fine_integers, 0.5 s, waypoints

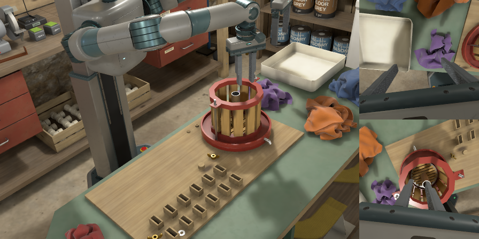R 669 -41 245, 0 0 -100, -68 -73 0, 36. L 666 340 257, 0 0 -100, 0 -100 0, 128. Base. Camera 1143 -1193 967, -46 68 -58, 86 51 -9
66854,-4077,24472,29260,-11436,74,3638,66625,33998,25687,31401,7,-35,12800,0,0,0

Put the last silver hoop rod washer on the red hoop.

67877,-25402,20250,26259,-17222,-25,3638,66614,34016,25683,31401,7,-36,12800,-2,3,-1
